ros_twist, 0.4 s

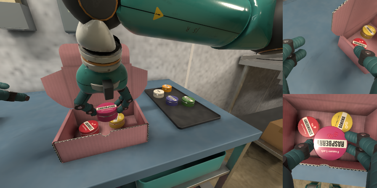R 459 -11 105, 46 7 -88, 15 -99 0, 46, tips 0 -32 145, 12 31 146, -12 32 146. L 499 196 159, 62 -54 -57, -65 -76 0, 79, tips 0 49 145, 12 -48 147, -12 -48 147. Base. Head -17 25. Camera 195 -27 262, 87 -26 -42, -29 -96 0

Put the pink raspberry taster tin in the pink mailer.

right_twist: {linear: {x: 0.001, y: 0.003, z: -0.062}, angular: {x: 0.00, y: 0.00, z: 0.00}}
right_gripper: {position: 0.032}
right_thumb: {thumb_x: 0.000, thumb_y: 0.000, thumb_z: 0.000}
right_index: {index_x: 0.000, index_y: 0.000, index_z: 0.000}
right_middle: {middle_x: 0.000, middle_y: 0.000, middle_z: 0.000}
left_twist: {linear: {x: 0.000, y: 0.000, z: 0.000}, angular: {x: 0.00, y: 0.00, z: 0.00}}
left_gripper: {position: 0.079}
left_thumb: {thumb_x: 0.000, thumb_y: 0.000, thumb_z: 0.000}
left_index: {index_x: 0.000, index_y: 0.000, index_z: 0.000}
left_middle: {middle_x: 0.000, middle_y: 0.000, middle_z: 0.000}
cmd_vel: {linear: {x: 0.000, y: 0.000}, angular: {z: 0.000}}
head: {pan: 0.00, tilt: 0.00}
